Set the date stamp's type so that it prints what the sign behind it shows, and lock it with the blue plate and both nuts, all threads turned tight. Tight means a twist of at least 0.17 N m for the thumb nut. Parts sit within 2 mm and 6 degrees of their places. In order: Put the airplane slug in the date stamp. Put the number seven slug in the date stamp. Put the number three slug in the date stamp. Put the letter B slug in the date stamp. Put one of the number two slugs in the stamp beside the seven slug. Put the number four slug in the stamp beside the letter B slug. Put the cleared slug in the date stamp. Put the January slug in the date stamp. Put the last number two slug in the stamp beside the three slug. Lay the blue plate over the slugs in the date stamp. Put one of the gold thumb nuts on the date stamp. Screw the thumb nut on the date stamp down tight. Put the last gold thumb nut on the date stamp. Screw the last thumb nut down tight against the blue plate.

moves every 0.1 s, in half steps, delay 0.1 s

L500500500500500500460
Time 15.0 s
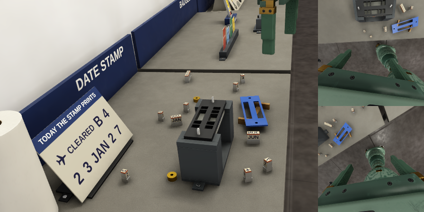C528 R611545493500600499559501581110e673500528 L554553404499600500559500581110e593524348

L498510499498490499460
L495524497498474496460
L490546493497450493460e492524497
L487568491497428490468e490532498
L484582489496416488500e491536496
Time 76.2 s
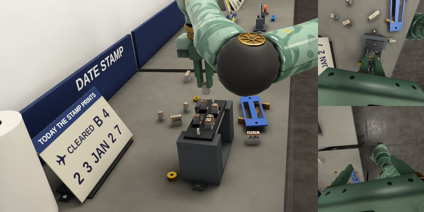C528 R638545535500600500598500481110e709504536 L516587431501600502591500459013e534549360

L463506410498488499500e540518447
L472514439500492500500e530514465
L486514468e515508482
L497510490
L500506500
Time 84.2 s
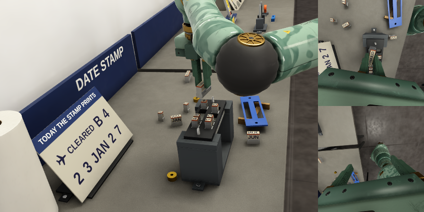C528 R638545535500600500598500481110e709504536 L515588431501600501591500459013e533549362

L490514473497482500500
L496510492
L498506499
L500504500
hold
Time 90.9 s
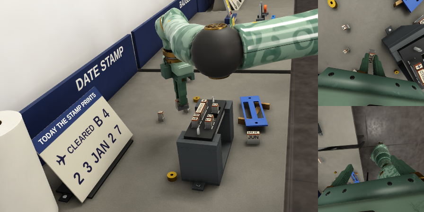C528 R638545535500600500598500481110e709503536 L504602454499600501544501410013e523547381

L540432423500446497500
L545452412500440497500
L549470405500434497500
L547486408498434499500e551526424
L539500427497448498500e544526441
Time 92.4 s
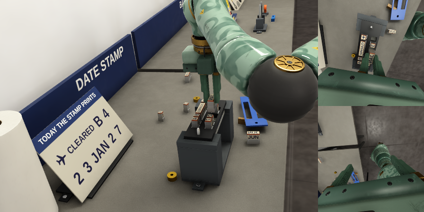C528 R638545535500600500598500481110e709504536 L521592423500600500594500466013e539553354

L501518498
L501516498
L501514498
L500510500
L500510500
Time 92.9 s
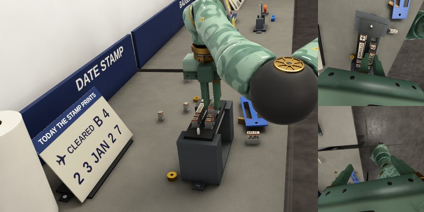C528 R638545535500600500598500481110e709504536 L521596422500600500594500466013e539554353

L502510501501500498500
L503510500
L500508500
L500508500
L500508500
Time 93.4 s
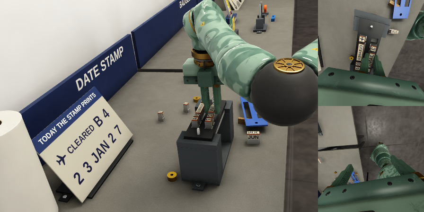C528 R638545535500600500598500481110e709504536 L521599423501600501594499466013e540554353

L501506498
hold
hold
hold
L500500500500500500510
L500500500500500500505
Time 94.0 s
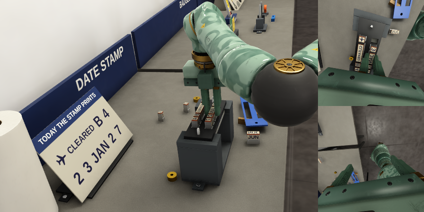C528 R638545535500600500598500481110e709504536 L521599423501600501594499466016e540554353

hold
hold
L502486501
L502464501
L498450510500486500508
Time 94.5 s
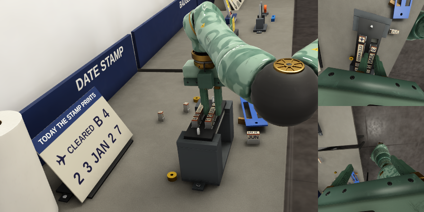C528 R638545535500600500598500481110e709504536 L521597423501600501594499466018e540553353

L494444525500464500500
L489462544499442502500
L486496561499420502500
L484520572500408500500
L483526573500404500500
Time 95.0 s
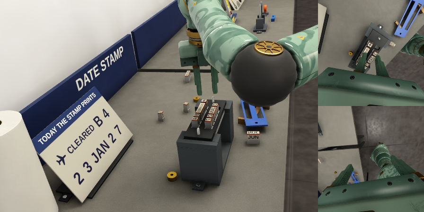C528 R638545535500600500598500481110e709504536 L518590434500600501599500516026e531548365

L483528573500402500500
Re500500500 L484528575499402502500e470488567
L484530575500402503500
L483530573500402503500
L483538573502402501500
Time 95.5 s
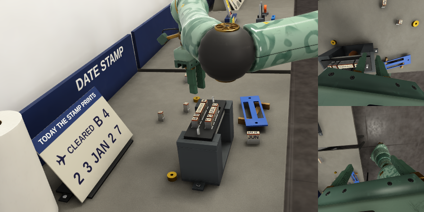C528 R638545535500600500598500481110e709503536 L513597454500600500547500588026e522545384

L483544573502402501500
L482548575502402501500
L483552573500402503500
L483554573500402503500
L481554572502404501500e501504579
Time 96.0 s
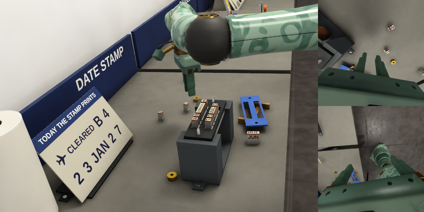C528 R638545535500600500598500481110e709504536 L509610474500600499459501591026e519547406

L484548562502418501500
L488538545500438503500
L493526527500462503500
L495514511503484502500
L497508500
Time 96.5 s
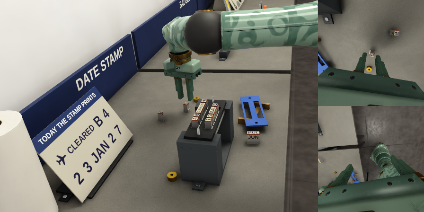C528 R638545535500600500598500481110e709504536 L506620487501600499416501554026e520548418

L500504497
L501500498500500500500
hold
hold
hold
L500514500
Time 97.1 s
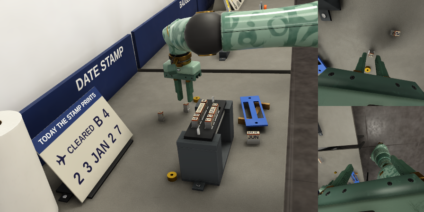C528 R638545535500600500598500481110e709504536 L506621487500600500415500553026e520549418

L499528502
L499526502500500503500
L500516500
L501508498500500500500
L501504498500500500481
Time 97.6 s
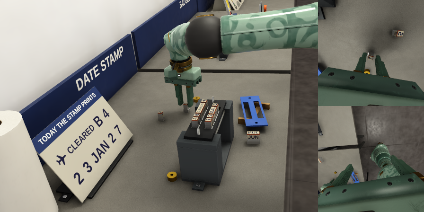C528 R638545535500600500598500481110e709504536 L505627487499600500415499553026e520551419

hold
hold
hold
L501496498500502500500
L503482492500512500500
L505464482500526500500
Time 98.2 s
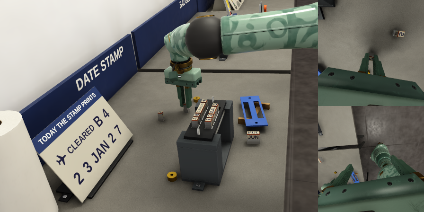C528 R638545535500600500598500481110e709504536 L506626487499600500416499555013e520551418

L512450465500550500500
L517444451500574497500
L520442443500586497500
L521444442498588499500
L521442442498590499500
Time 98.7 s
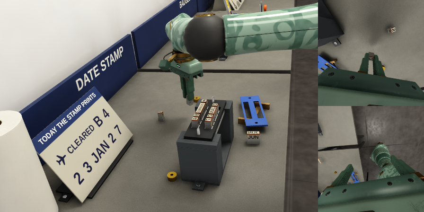C528 R638545535500600500598500481110e709504536 L509613476499600501461499592013e519547402

L521442442498592499500
L521442442498592499500
L521444442498590499500
L520444443498590499500
L519448442498590499500
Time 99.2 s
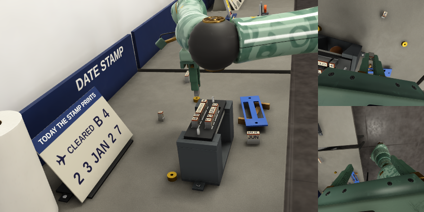C528 R638545535500600500598500481110e709504536 L515597460499600501544499590013e522545386

L520458441498592499500
L521468442498590499500
L521478442498590499500
L521488442498590499500
L520494443500590500500
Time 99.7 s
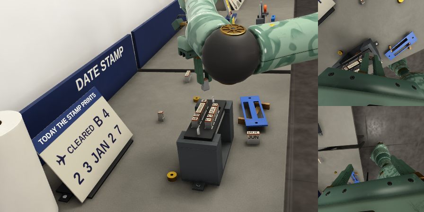C528 R638545535500600500598500481110e709504536 L521588443500600501598500519013e527547371

L519496445500584500500
L515502457498566499500
L511508471498544499500
L505510486498522499500
L502508497
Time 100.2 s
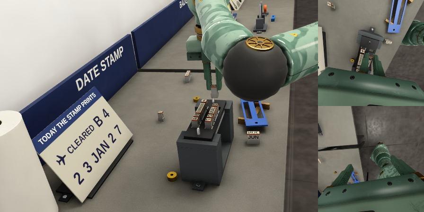C528 R638545535500600500598500481110e709504536 L524589433500600501595500467013e532549362

L500506500
L500504500
hold
hold
L501500498
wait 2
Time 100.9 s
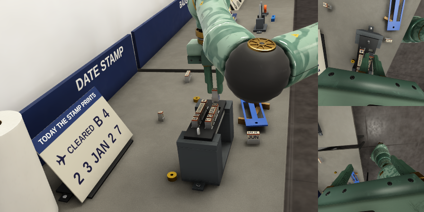C528 R638545535500600500598500481110e709504536 L524590433500600501594500467013e533549362

hold
L502508501502502501500
L502516501
L503518500
L501516498
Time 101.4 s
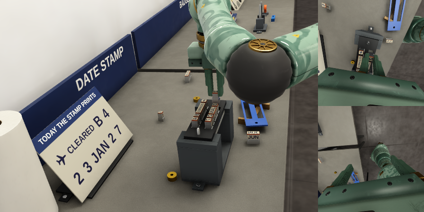C528 R638545535500600500598500481110e709504536 L525594433500600501594500466013e533549361

L500514500
L500512500
L502510501
L501510498
L501510498
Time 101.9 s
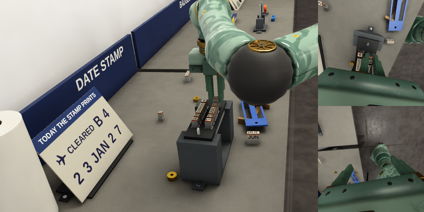C528 R638545535500600500598500481110e709504536 L525597433500600501594500466013e533549361

L500510500
L500510500
L500508500
L500504500
hold
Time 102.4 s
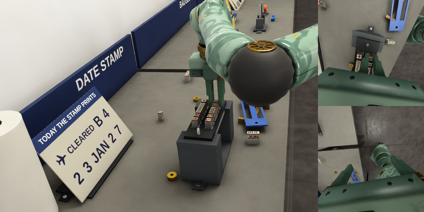C528 R638545535500600500598500481110e709504536 L525599434500600501594500466013e533549361

hold
L501502498500500500510
L501502498500500500505
L500496500
L502478501
L505460503500498500540
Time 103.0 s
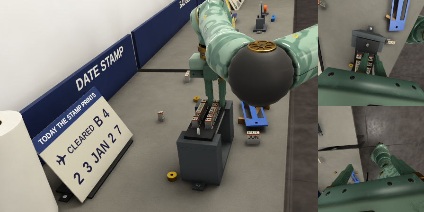C528 R638545535500600500598500481110e709504536 L525598434500600501594500466018e533549361

L514452515500496500540
L524458529500494500540
L541490546500492500521
L554526560500488500500
L559550566498488499500
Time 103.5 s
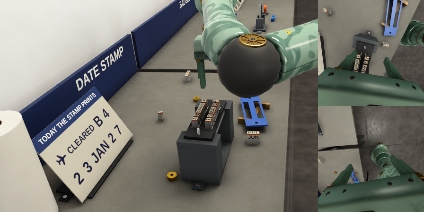C528 R638545535500600500598500481110e709504536 L531591441500600501596501471078e527548371

L562562568500488500500
L562570568500486500500
L560572564500486500500
L558572563500488500500e482518592
L555570561501488498500
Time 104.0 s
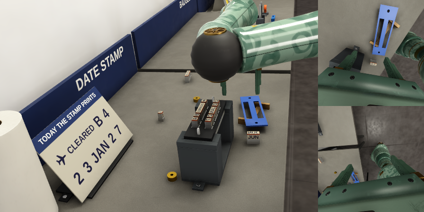C528 R638545535500600500598500481110e709504536 L548609460500600499599500483078e520551395

L544556548503490500500
L530542531502494501500
L514526515
L505512503
L500504500
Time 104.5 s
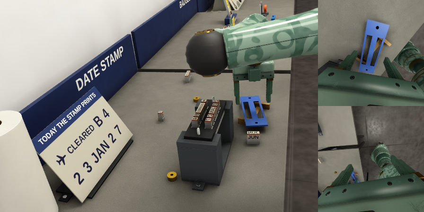C528 R638545535500600500598500481110e709504536 L556621469500600500599500490078e520556407

L500502500
hold
hold
hold
L500516500501500498500
L500532500
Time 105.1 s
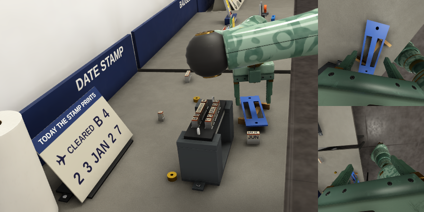C528 R638545535500600500598500481110e709504536 L556622469500600500599500489078e520557407

L501530498
L501518498502500501500
L500510500
L500506500
hold
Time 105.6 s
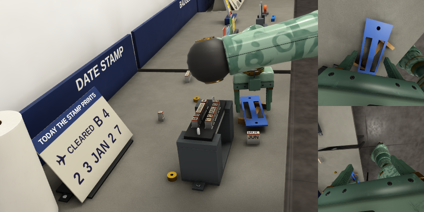C528 R638545535500600500598500481110e709504536 L556628469500600501599500490078e520560407

hold
L501498498500500500471
hold
hold
hold
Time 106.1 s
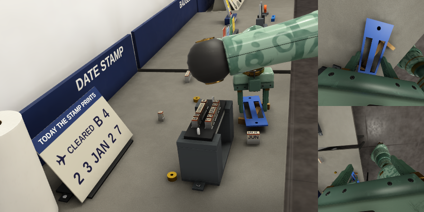C528 R638545535500600500598500481110e709504536 L556628469500600501599500490059e520560407

L500496500
L498480496
L493458493
L487432484500502500500
L480410476500504500500
L475400470498504499500
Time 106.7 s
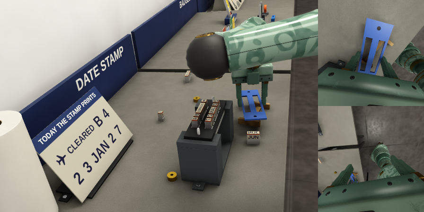C528 R638545535500600500598500481110e709504536 L553614466500600502599500488059e519553401

L469400464498506499500
L462412454500508500500
L453428442500508500500
L440450429498510499500
L431472420497512500500
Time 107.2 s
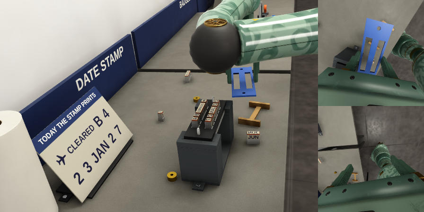C528 R638545535500600500598500481110e709504536 L543594454500600502598500482059e523546381

L427486417499512502500
L426492414499512502500
L426496414499514502500
L430500419498512499500
L447508436498510499500
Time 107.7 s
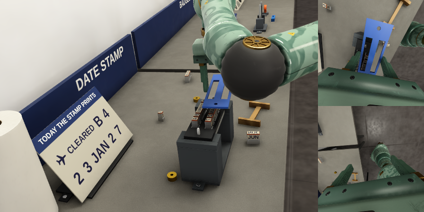C528 R638545535500600500598500481110e709504536 L524591432500600502595500470059e535549359

Re500500500 L465516456499506502500e522514472
L482516477
L493510493
L498506499
L500504500
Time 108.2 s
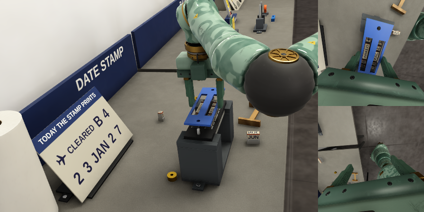C528 R638545535500600500598500481110e709504536 L517595424500600501594500467059e538551355

hold
hold
hold
L500500500500502500500
L500502500
L500504500502502501500
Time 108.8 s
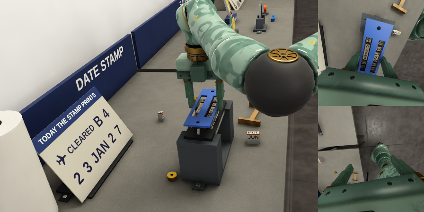C528 R638545535500600500598500481110e709504536 L517596424500600501594500466059e538551355

L501506498
L501504498
L502504501
L502508501
L500514500
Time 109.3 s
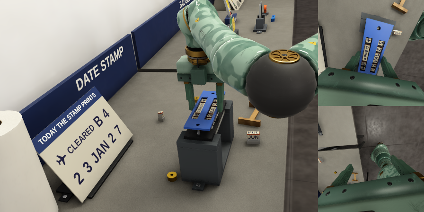C528 R638545535500600500598500481110e709504536 L517598424500600502594501466059e538551354

L501516498
L501514498
L500514500
L500514500
L500508500
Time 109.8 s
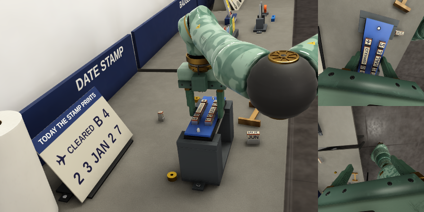C528 R638545535500600500598500481110e709504536 L517602424500600502594501466059e539551354

hold
hold
L500504500501500498511
hold
L500504500
L500500500
